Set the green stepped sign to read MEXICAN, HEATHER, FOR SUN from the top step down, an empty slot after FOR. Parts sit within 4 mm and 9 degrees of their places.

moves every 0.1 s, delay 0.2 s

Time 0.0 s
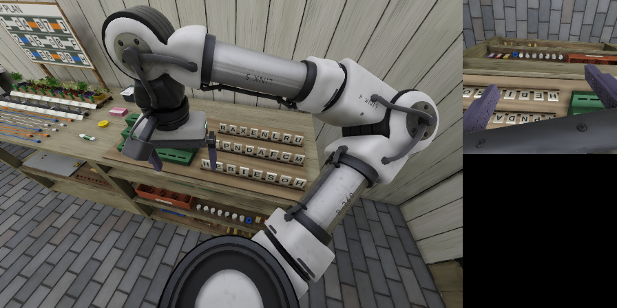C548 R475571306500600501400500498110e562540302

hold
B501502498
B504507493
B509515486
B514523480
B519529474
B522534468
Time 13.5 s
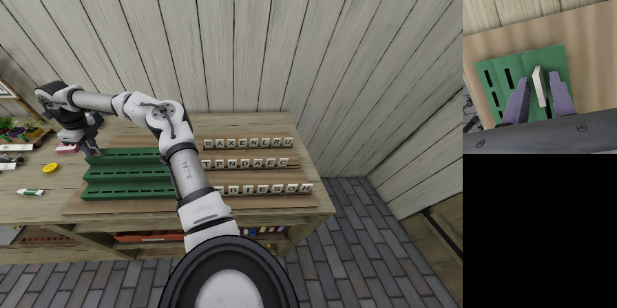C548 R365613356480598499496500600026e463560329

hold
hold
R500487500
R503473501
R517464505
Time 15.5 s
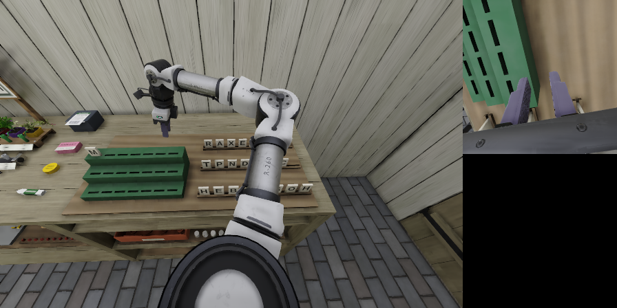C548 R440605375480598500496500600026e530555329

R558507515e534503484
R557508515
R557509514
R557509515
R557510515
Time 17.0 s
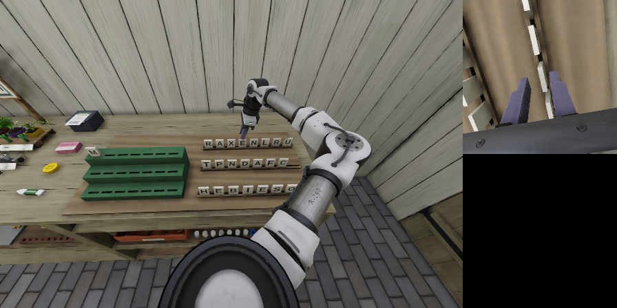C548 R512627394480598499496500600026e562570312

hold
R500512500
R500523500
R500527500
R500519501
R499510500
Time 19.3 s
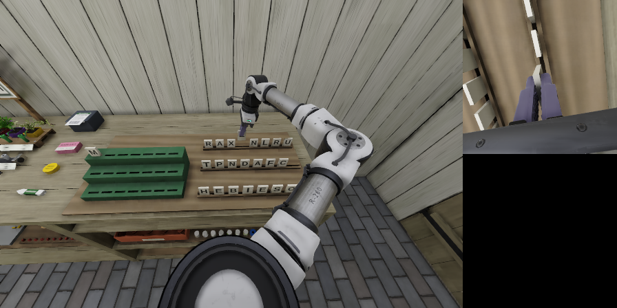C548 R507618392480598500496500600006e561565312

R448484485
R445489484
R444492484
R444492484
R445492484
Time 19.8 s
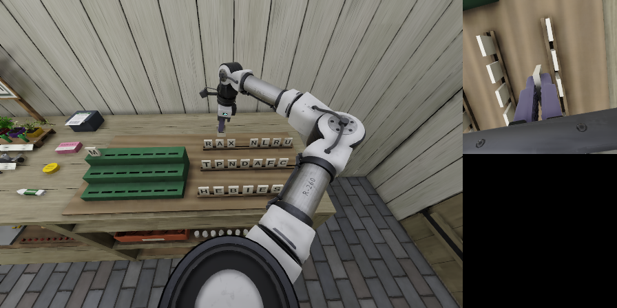C548 R479609384481598499496500600006e553559317

R445492485
R445493485
R445492485
R445492485
R444491485
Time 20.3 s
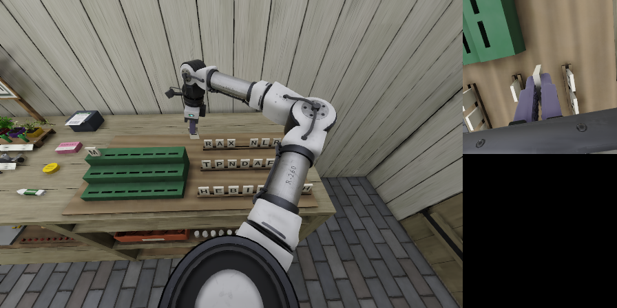C548 R451605376481598499496500600006e539555325

R444491486
R445490485
R445490485
R445491485
R444492486
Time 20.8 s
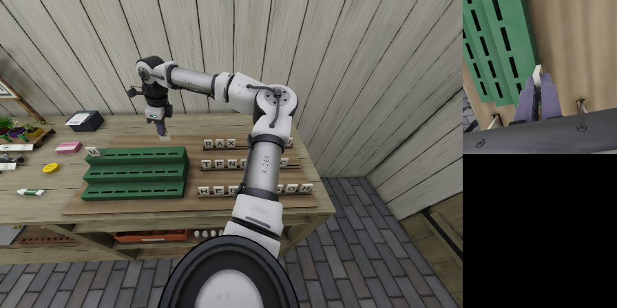C548 R426601369480598499496500600006e520552331

R444492486
R444493486
R444497486
R445501486
R447509486501500500500
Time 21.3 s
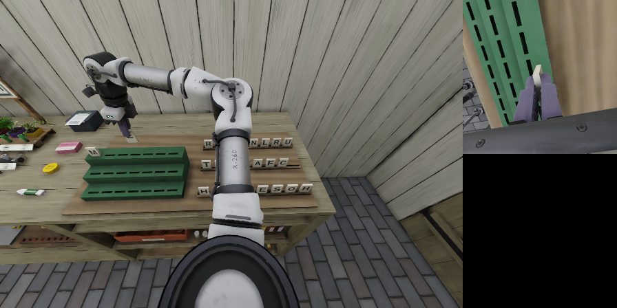C548 R398597362480598499496500600006e495550333

R453515487
R467520491
R482520495
R494513499
R498505499
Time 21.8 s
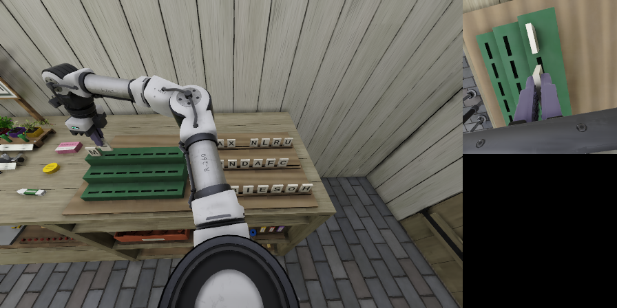C548 R378604356481598499496500600006e477554332

hold
hold
hold
R500505501
R500510501
R500513501
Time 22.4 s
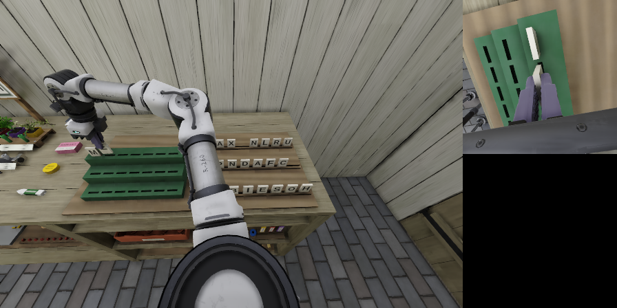C548 R377606356480598500496500600006e476555332

R500512500
R500512500
R500511500
R500507500
hold
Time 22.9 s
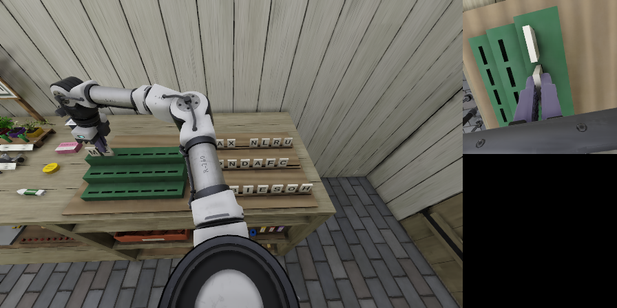C548 R377612356480598500496500600006e476558333

hold
R500501500500500500520
hold
hold
hold
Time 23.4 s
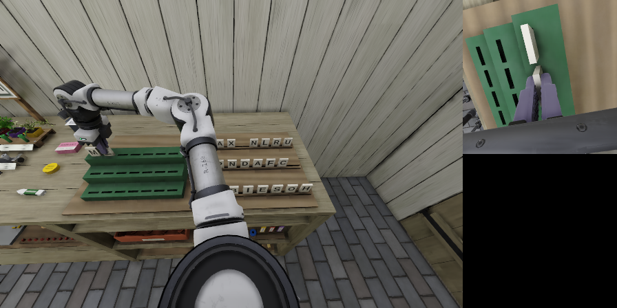C548 R377613356480598500496500600014e477558333

hold
hold
hold
hold
R500487500
R503474501
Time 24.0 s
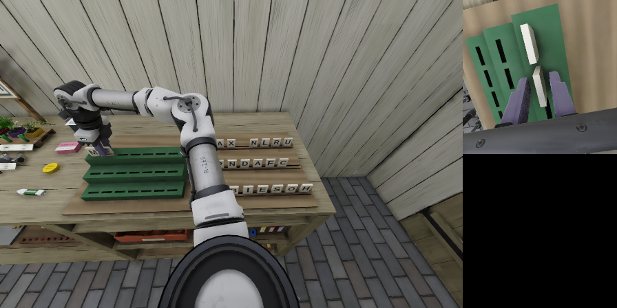C548 R377613356480598500496500600026e477558333

R516464505
R533467511
R547478515
R554492516
R557502517e552495502
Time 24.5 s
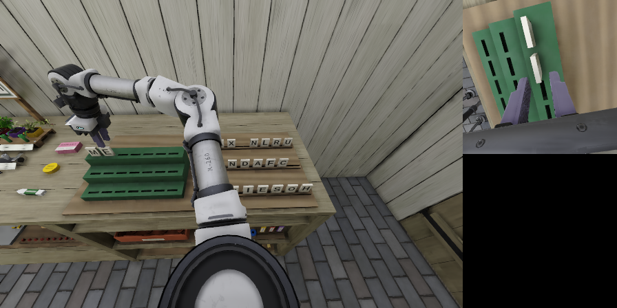C548 R388599360480598500496499600026e487551333

R557507517
R557509517
R556510517
R556509517
R556509517
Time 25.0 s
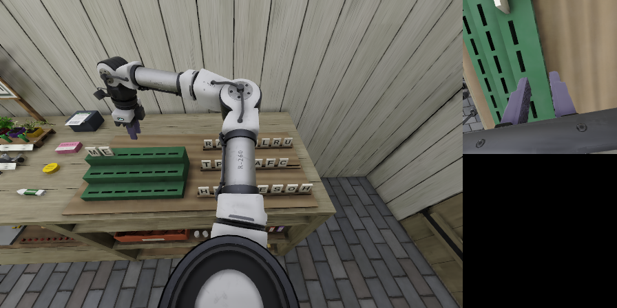C548 R414602368480598500496499600026e512551333

R556508517
R557509517
R557509517
R556509517499500500500
R556509517
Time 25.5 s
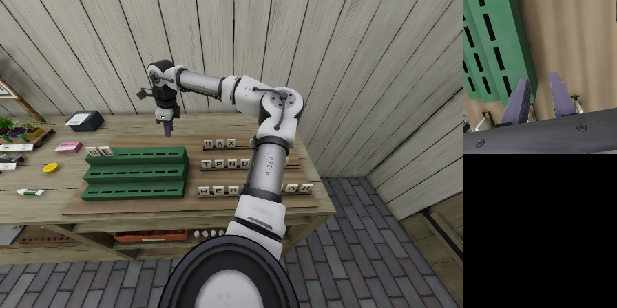C548 R442606376480598500496499600026e533555328

R556510517
R556512517
R555513517
R555515516
R554518516
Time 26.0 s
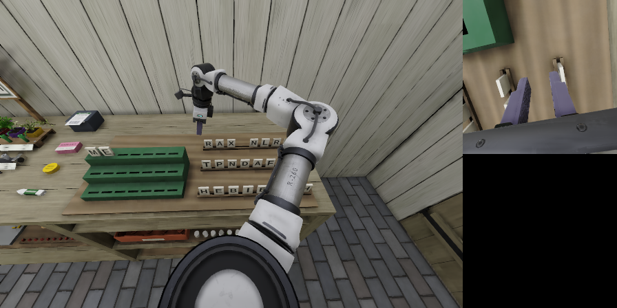C548 R470611385480598499496500600026e548560321

R551523515
R545526514
R531526510
R517523505
R506514502
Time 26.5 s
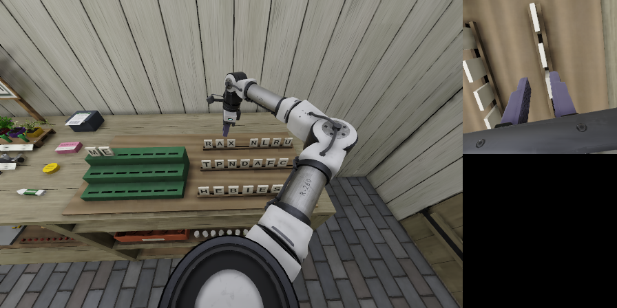C548 R496622392480598499496500600026e557567316

hold
hold
hold
R500512500
R500523500
R500527499
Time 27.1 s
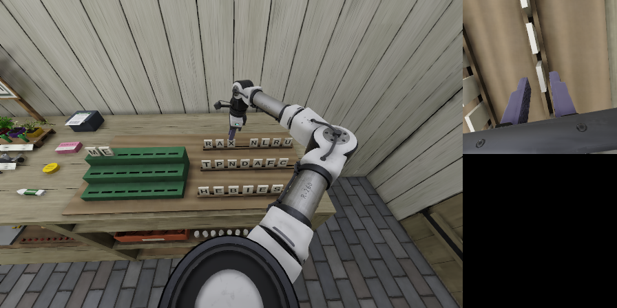C548 R498627393480598499496500600026e557569316

R499520500
R500511500
hold
hold
R500499500500500500474
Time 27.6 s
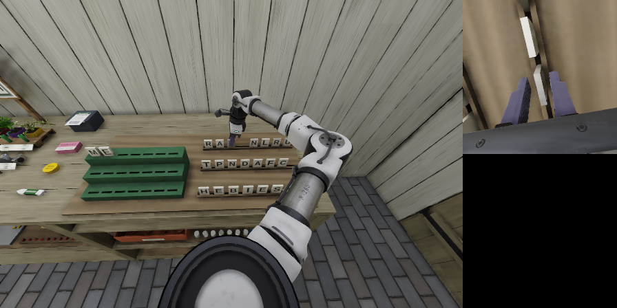C548 R498637393480598499496500600026e557574316

hold
hold
hold
hold
hold
hold
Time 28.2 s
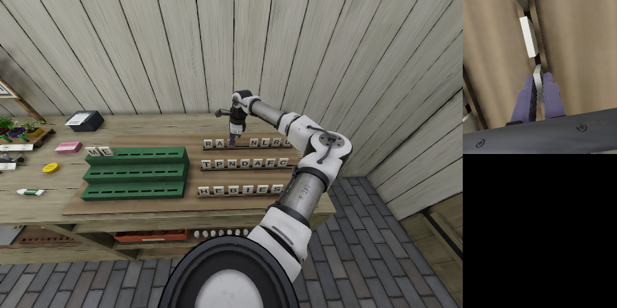C548 R498636393480598499496500600006e557574316

hold
R500488499
R499475499
R496459498
R490452496
R476454492
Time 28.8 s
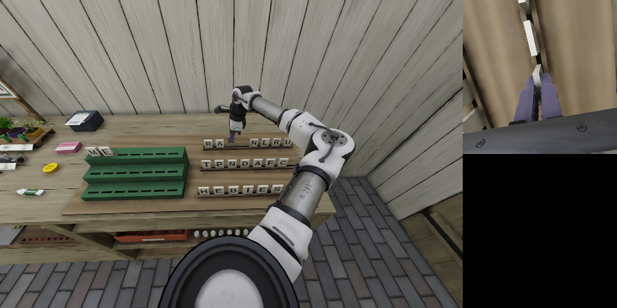C548 R497625393480598499496500600006e557569316

R463464487
R453475483
R450482481
R448487481
R447489481
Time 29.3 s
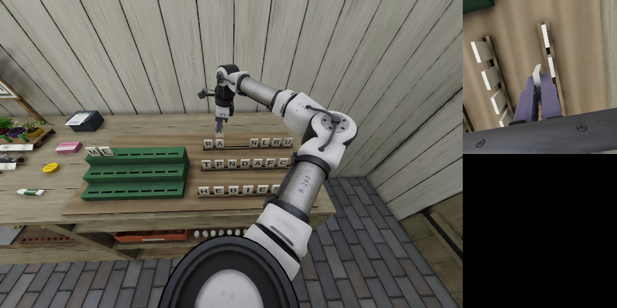C548 R477610385481598499496500600006e551560319

R446490482
R446491482
R447490483
R447490482
R447489483
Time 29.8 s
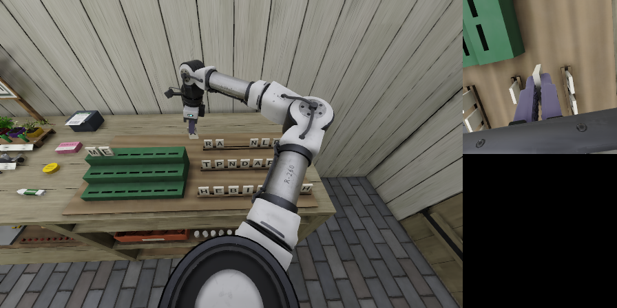C548 R450605376480598499496500600006e539555325

R446489483
R446489483500500500500
R446490483
R447491483
R446492483
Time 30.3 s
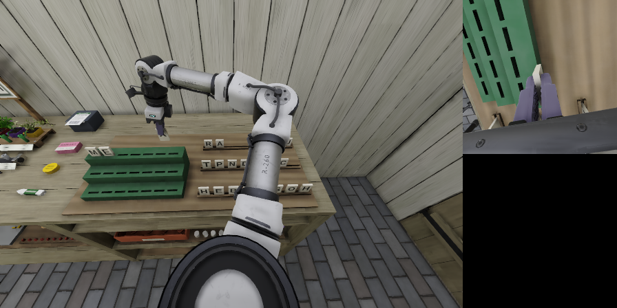C548 R426600368481598499496500600006e520551331

R446494483
R446498484
R449507485
R454515486
R468519490
